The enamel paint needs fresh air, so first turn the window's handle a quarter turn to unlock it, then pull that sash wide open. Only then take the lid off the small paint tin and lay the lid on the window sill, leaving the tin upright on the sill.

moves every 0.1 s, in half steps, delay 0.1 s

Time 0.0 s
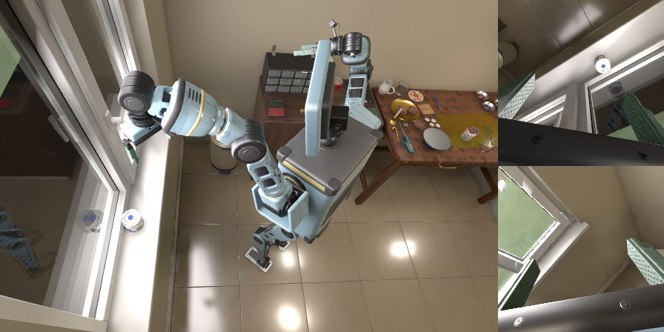C558 R569695518414543527544536582110e657728537 L448679371499600499433499426110e514664371

hold
L495514496496506497500
L490536489491518496500e499502523
L484558481487528493500e499506541
L479572477484536490500e496514554
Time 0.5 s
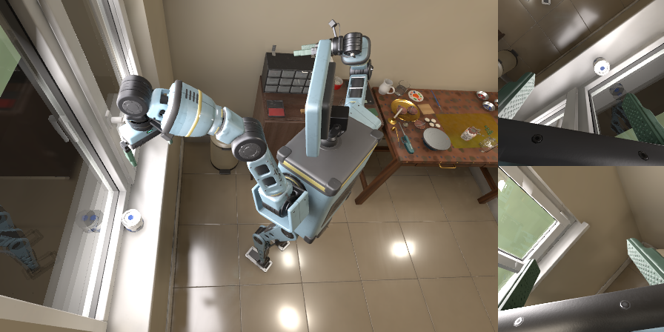C558 R569695518414543527544536582110e657728537 L447684369502600495427498432110e514665373

L478584471481546490500e491516557
L477594465478554489500e495520559
L477600456476564488500e494526566
L477600451474570489500e494528566
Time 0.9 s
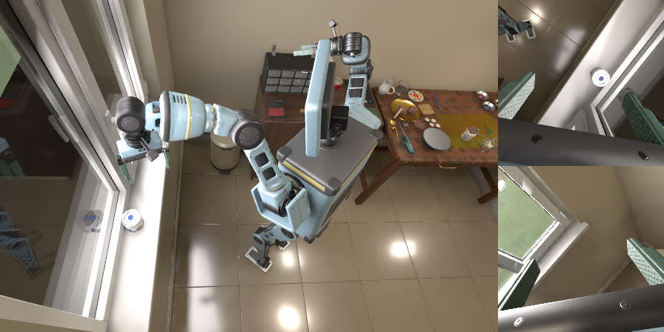C558 R569695518414543527544536582110e657728537 L441706361505597477405498469110e512669388

L479596450471572488500e501520549
L481592447470574486500e508508528
L482586448469576484500e506504524
L483580450467578484500e505512531
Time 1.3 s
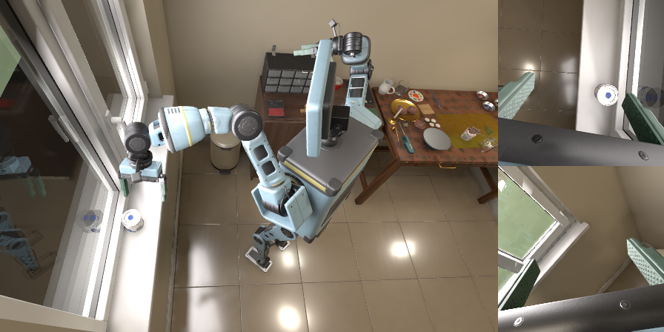C558 R569695518414543527544536582110e657728536 L438724351498591458401505516110e512672395

L482572453464580483500
L483558455463578481500
L486552456460578476500
L489548456457578473500e497506508
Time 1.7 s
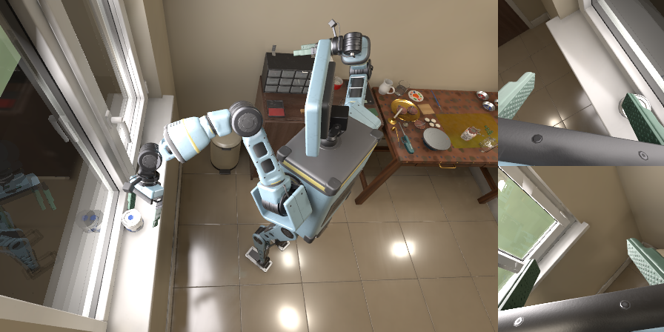C558 R569695518414543527544536582110e657728537 L434739341481578441429530563110e513674400

L487540462454576472500e498508513
L488532468450574470500
L490524472447572467500
L493516474443570464500
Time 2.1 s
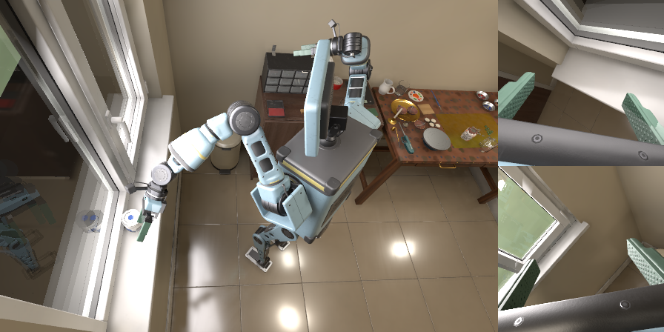C558 R569695518414543527544536582110e656729537 L432747332461562432481567572110e511677403

L493512479442566463500
L493506483438562460500
L494500488433558458500
L494494492430556457500
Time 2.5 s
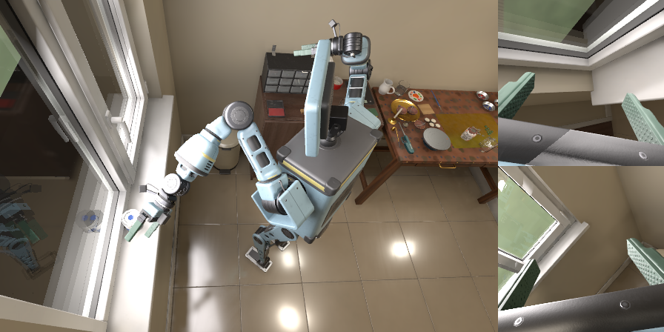C558 R569695518414543527544536582110e657728537 L431750328443546432533589532110e508690416

L493488499429554456500
L495484503427552455495
L495482507422548455500
L491478514420546454493e490638507
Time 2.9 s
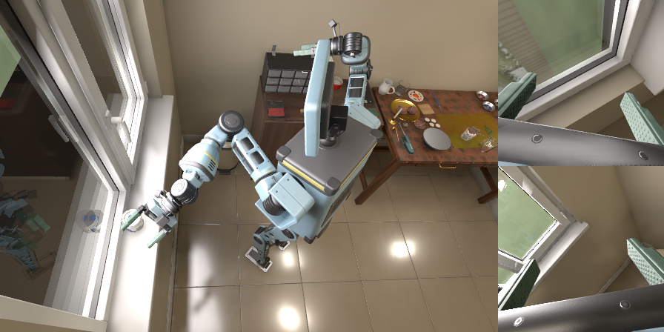C558 R569695518414543527544536582110e656728537 L430747327430532436562571467105e503722430

L490474519418544455500e495620494
L491470521416540456494e494612485
L490470528413538458500e494608480
L489466535411538459495e493596474
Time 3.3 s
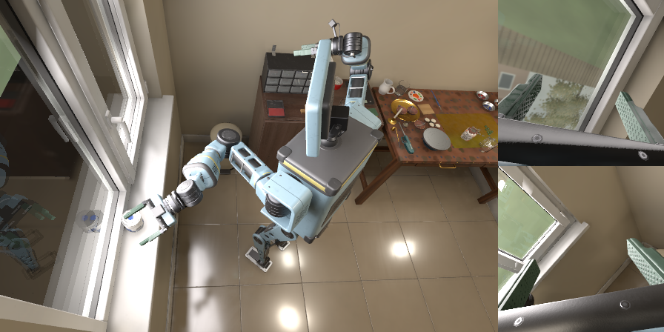C558 R569695518414543527544536582110e657728537 L428742332419521445558512420093e501750430

L489460544408538458500
L487458549407534460494
L487458557405534464500
L487458566403534465495e490558455
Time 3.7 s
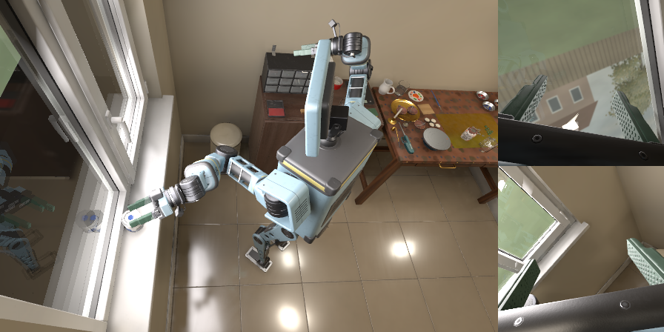C558 R569695518414543527544536582110e657728537 L425733341411513457528441424082e500769423

L488458572404534467500e487546457
L490458580403534469494e482538453
L490460589399532471500e480534452
L491460595397532475495e476522454
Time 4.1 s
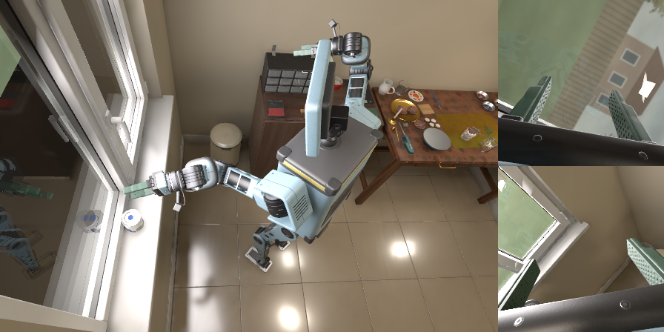C558 R569695518414543527544536582110e657728537 L422722360404510474491401492071e496781411

L494462600398532477500e472512456
L497464603401530479494e470500459
L500468599408526483500e472492467
L501472597416524485495
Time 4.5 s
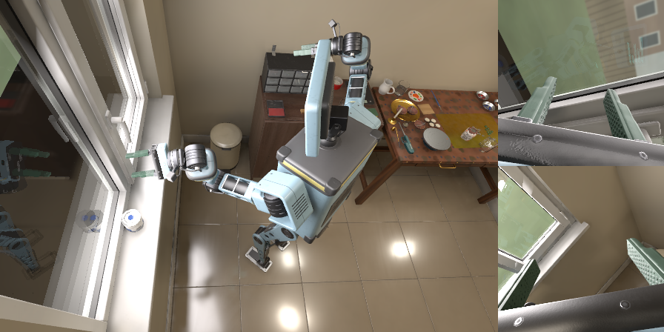C558 R569695518414543527544536582110e657728537 L422715380402512486482420557060e492783404

L504476590424522488500
L506480585429518490500
L507484578437516492500
L507486571445514495500e489478501
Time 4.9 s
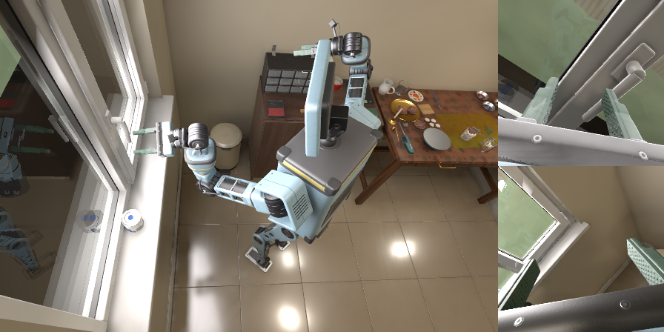C558 R569695518414543527544536582110e657728537 L422711399402516492487465593055e486780399

L507490562454512495500
L507492553461508495500
L504494534474506498500
L503498514
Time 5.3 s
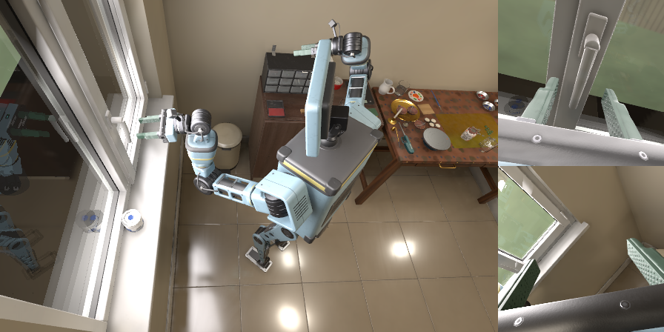C558 R569695518414543527544536582110e657728537 L424708412402517494494500600055e484775399

hold
hold
L497502499500500500497
L483514498e493508479
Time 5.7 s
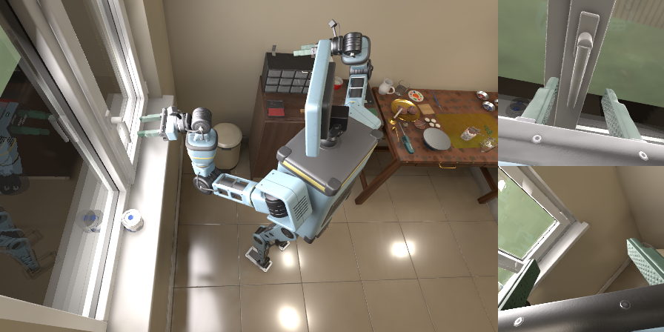C558 R569695518414543527544536582110e657728537 L424708413402517494494500600055e484775400

L466528495500500500496e486514456
L455538492e481518438
L448542491502500499493e485520440
L448538491e488514447
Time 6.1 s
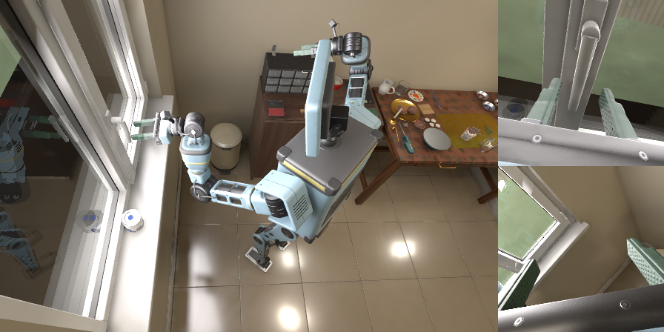C558 R569695518414543527544536582110e657728537 L417715411402517494494500600042e481777391

L452530494500500500492e489506454
L457518495e492500468
L465512498
L479506499
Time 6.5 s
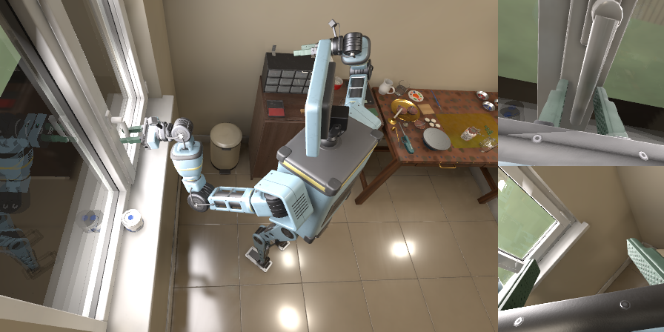C558 R569695518414543527544536582110e657728537 L406720410402517494494500600033e479779382

hold
hold
L502498499500500500467
hold
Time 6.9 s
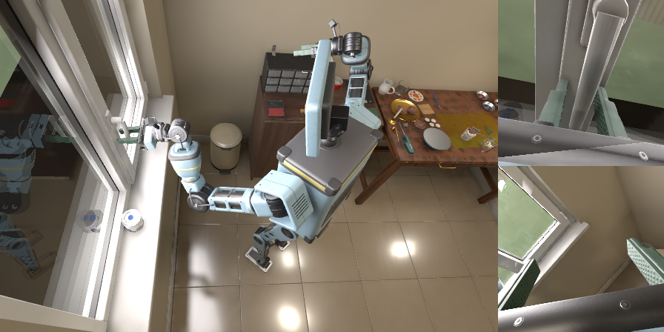C558 R569695518414543527544536582110e657728537 L405720410402517494494500600033e479779381

L500500500
L500502496500500500500
hold
hold
L499500507513500500500
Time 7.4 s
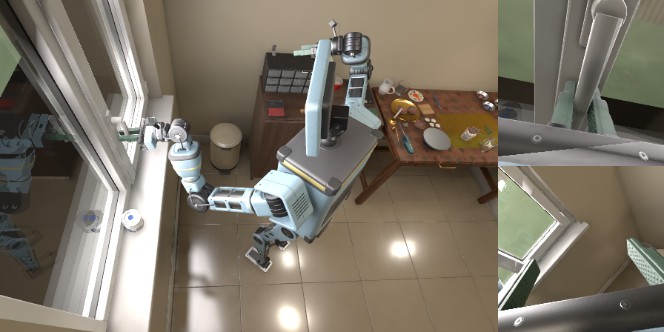C558 R569695518414543527544536582110e657728537 L405720411402517495495500600016e479779381

L499500519528500501500
L498498530539500502500
L499496541544502502500
L497494551547504503500
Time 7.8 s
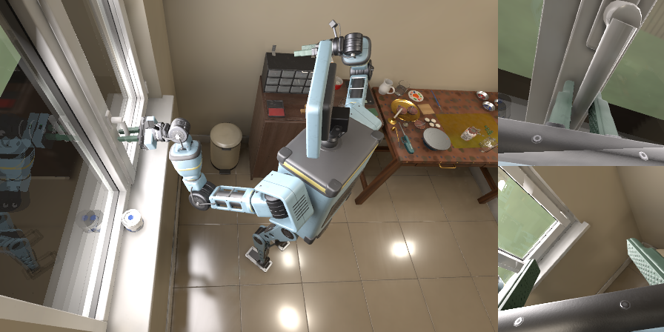C558 R569695517414543527544536582110e657728537 L405720411402517496493483598019e480779384

L497490556547502503500
L497484556547502503500
L496480554545504504500
L497476551545504504500
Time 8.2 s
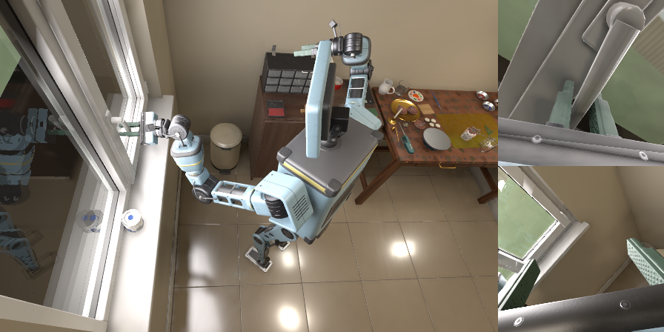C558 R569695517414543527544536582110e657728537 L404719418401516501493452587019e483779394

L498472548546504505500
L497470547546502505500
L498466544546502505500e518482547
L499462541544502506500e517480545
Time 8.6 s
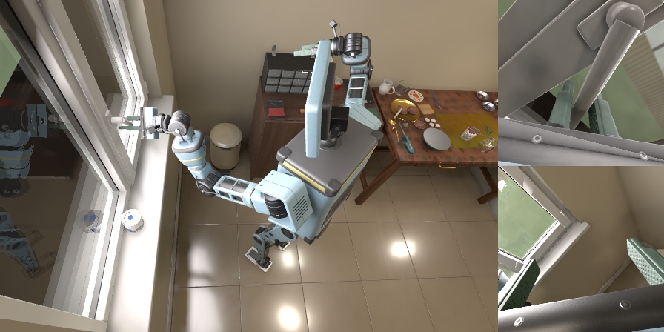C558 R569695517414543527544536582110e657728537 L404716423401514506494429570019e487778402

L497460538544502506500e514478540
L498456535546502505500
L498454530547502507500
L498454526545502508500
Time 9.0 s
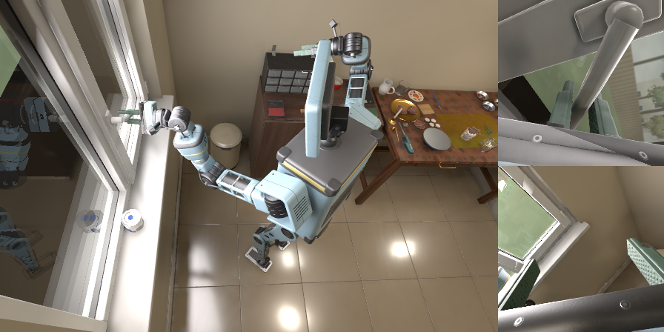C558 R569695518414543527544536582110e657728537 L404712427401511509495413550019e489776407

L499452523545502508500
L499450519545500508500
L498448514547500507500
L499446512547500507500
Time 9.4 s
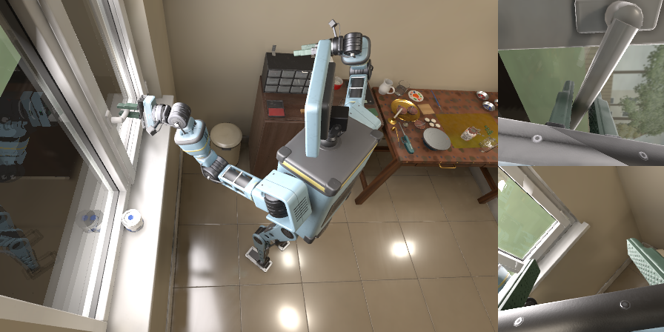C558 R569695518414543527544536582110e657728537 L404707430401506511496403523019e491773412

L499446507545500508500
L499448503542500507500
L500452500538500507500
L501460497526498507500
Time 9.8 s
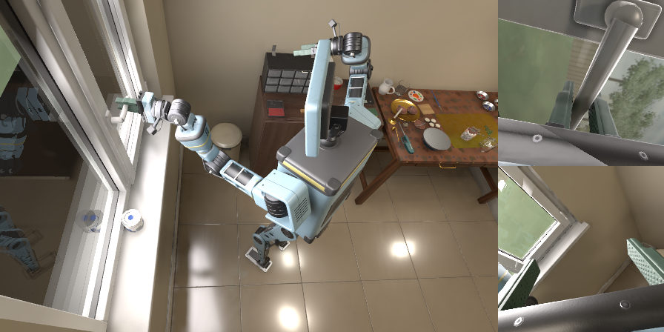C558 R569695518414543527544536582110e657728537 L404701432401502512498400496019e493769417

hold
hold
hold
L515474499
L535476502505496506500
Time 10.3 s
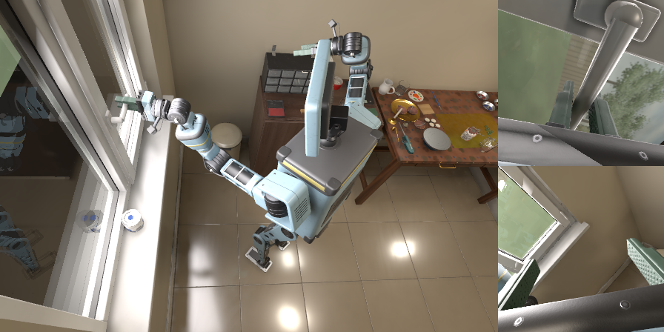C558 R569695518414543527544536582110e657728537 L404700432401501512498400491019e494768418

L561478509501494506500e530506527
L583482516498492505500
L599478525496492502500
L603482532496492500500e530514514
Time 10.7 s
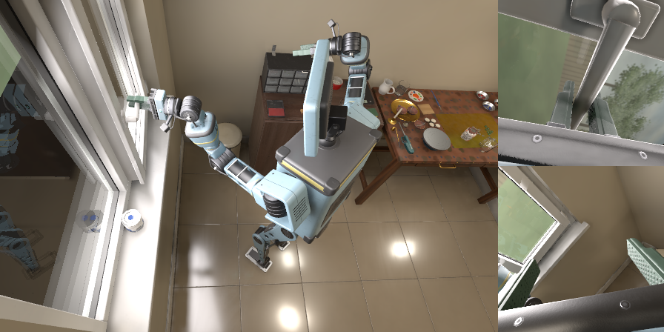C558 R569695518414543527544536582110e657728537 L415700434400500506500400496018e499770422

L602484539497492504500e513516500
L598486546501492502500e509510500
L595488552504492503500e505500504
L589488555505492502500e515496515
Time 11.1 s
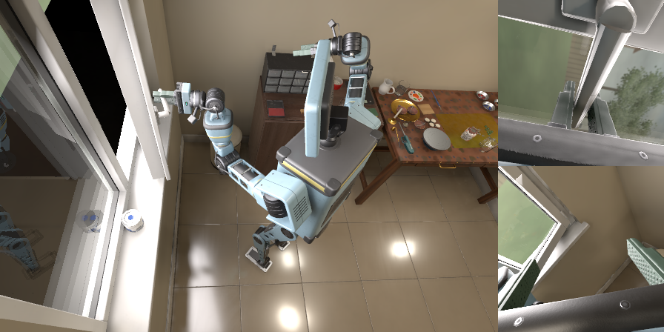C558 R569695518414543527544536582110e657728537 L438700443400501497499400501017e504773424

L576488555505494502500e517490520
L562488549506496503500e506486512
L544488540506498503500e502488508
L529488530506498503500e506490511
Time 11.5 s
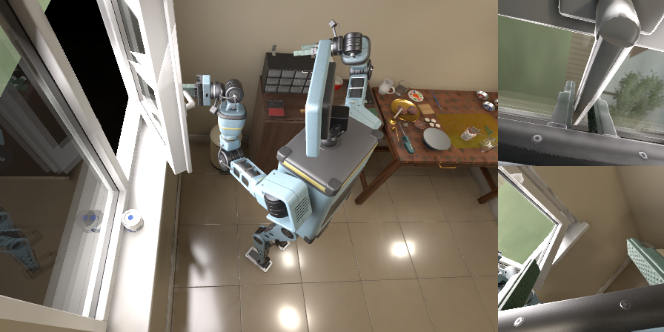C558 R569695518414543527544536582110e657728537 L452699451400501491499400501017e506772427

L514488518e505496506
Le501498502
hold
hold
L498494505505504502538
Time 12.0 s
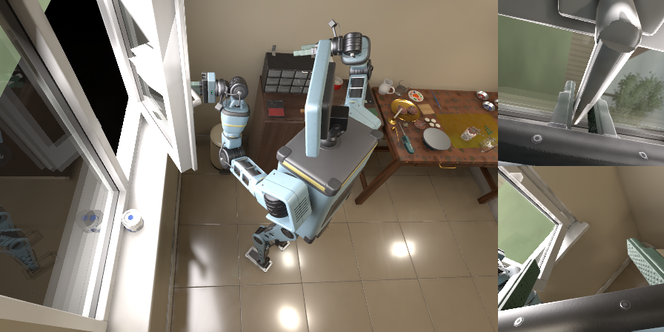C558 R569695518414543527544536582110e657728537 L455699453401501490499400501017e507770428

hold
L498496505505502502500
hold
hold
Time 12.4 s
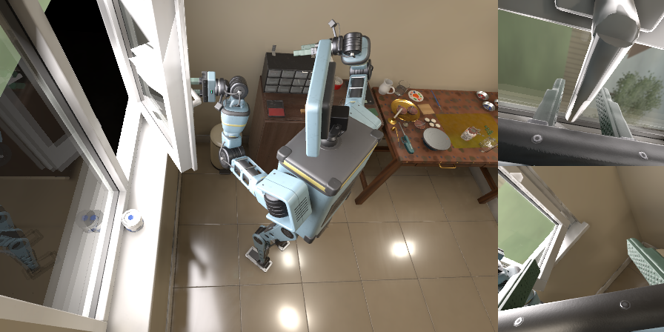C558 R569696518414543527544536582110e657728537 L454699454400500491500400499054e507770428

hold
L513498500
L535498502
L563500503498500501500
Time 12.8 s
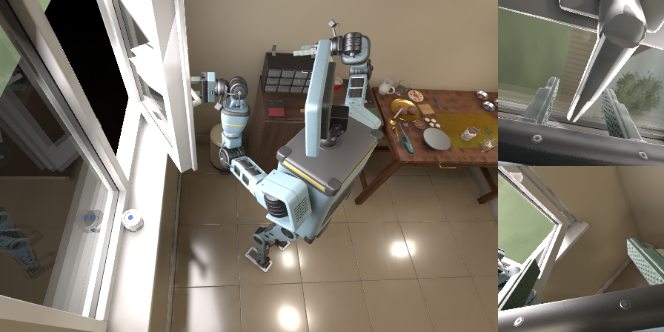C558 R569695518414543527544536582110e657728537 L456699454400500491500400498055e509771429

L588502499492500502500
L593508483486498507500
L585520460480492513500
L562536438477488516500
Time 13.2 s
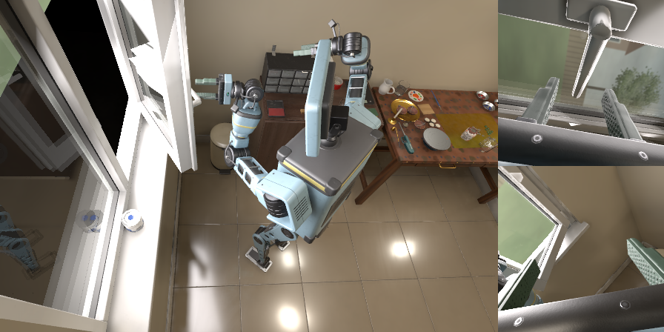C558 R569695518414543527544536582110e657728537 L472700454400497491503400504055e513773430

L538546426474484520500
L517554419474482520500e489586427
L502558418474482520500e511596418
L493564418473480518500e514598402
